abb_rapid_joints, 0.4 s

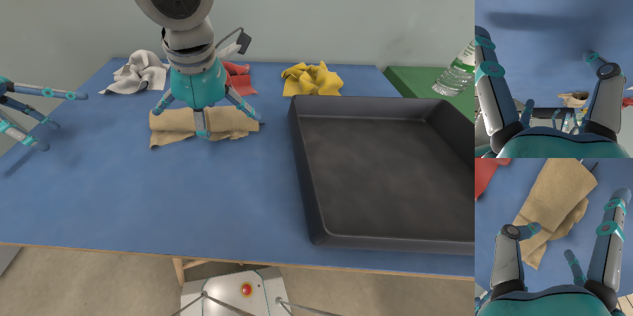R joints 84 15 -97 89 67 -71 -71, 433 2 55, 27 -5 -96, -94 19 -28, 56, tips 0 -35 123, 92 0 112, 0 34 123, -97 0 108. L joints 51 64 -69 87 -73 62 54, 442 300 45, -10 -45 -89, 83 45 -33, 109, tips 0 62 123, 96 0 108, 0 -61 123, -94 0 111. Torso joints 492. Base. Head -9 52. Camera 151 -11 279, 61 -9 -79, -15 -99 0
T_ROB_R: MoveAbsJ [84.4,15.4,-96.6,88.6,66.6,-70.5,-70.8], vmax, fine, tool0;
T_ROB_R: g_MoveTo 55.8;
T_ROB_R: Set_thumb [0.0,-34.7,123.4];
T_ROB_R: Set_index [92.1,0.0,112.1];
T_ROB_R: Set_middle [0.0,34.5,123.3];
T_ROB_R: Set_ring [-96.6,0.0,108.2];
T_ROB_L: MoveAbsJ [50.5,63.8,-68.5,86.9,-72.7,62.3,53.8], vmax, fine, tool0;
T_ROB_L: g_MoveTo 109.3;
T_ROB_L: Set_thumb [0.0,61.6,123.3];
T_ROB_L: Set_index [96.4,0.0,108.4];
T_ROB_L: Set_middle [0.0,-61.2,123.4];
T_ROB_L: Set_ring [-93.6,0.0,110.9];
Set_torso [492.0];
Set_base [0.0,0.0,0.0];
Set_head [-8.6,51.7];

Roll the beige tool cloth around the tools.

T_ROB_R: MoveAbsJ [84.5,15.4,-97.2,89.4,65.5,-70.1,-71.2], vmax, fine, tool0;
T_ROB_R: g_MoveTo 55.9;
T_ROB_R: Set_thumb [0.0,-34.7,123.6];
T_ROB_R: Set_index [96.3,0.0,108.2];
T_ROB_R: Set_ring [-95.9,0.0,108.5];
T_ROB_L: g_MoveTo 109.9;
T_ROB_L: Set_thumb [0.0,61.7,123.3];
T_ROB_L: Set_index [95.9,0.0,108.9];
T_ROB_L: Set_middle [0.0,-61.5,123.3];
T_ROB_L: Set_ring [-95.9,0.0,108.6];
Set_base [0.1,0.0,0.0];
